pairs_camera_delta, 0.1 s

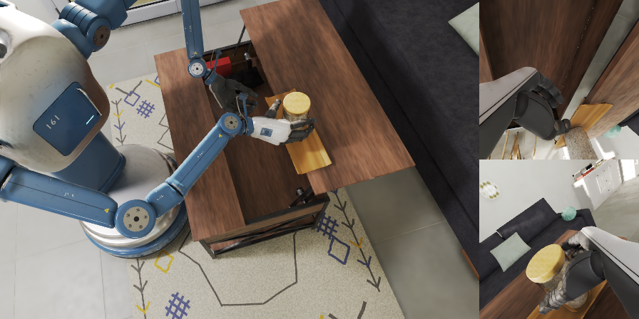R 207 -179 1254, 60 -47 65, 78 53 -33, 133, tips 21 -10 177, 30 145 178, 5 143 178, -18 144 173, -39 143 148. L 60 -262 1446, 90 36 -24, -6 -45 -89, 42, tips 22 -35 176, 30 -98 178, 6 -98 178, -18 -99 172, -39 -102 155. Camera 1830, -7 -45 -89

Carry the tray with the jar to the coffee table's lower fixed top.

R: position x=-3 y=+2 z=-3 grip=-1 thumb thumb_x=+0 thumb_y=+0 thumb_z=+0 index index_x=+0 index_y=+4 index_z=-1 middle middle_x=+0 middle_y=+0 middle_z=+0 ring ring_x=+0 ring_y=+0 ring_z=+0 little little_x=+0 little_y=+0 little_z=+0 | L: position x=+0 y=+0 z=+0 grip=+1 thumb thumb_x=+0 thumb_y=+0 thumb_z=+0 index index_x=+0 index_y=+0 index_z=+0 ring ring_x=+0 ring_y=+0 ring_z=+0 little little_x=+0 little_y=-1 little_z=+0
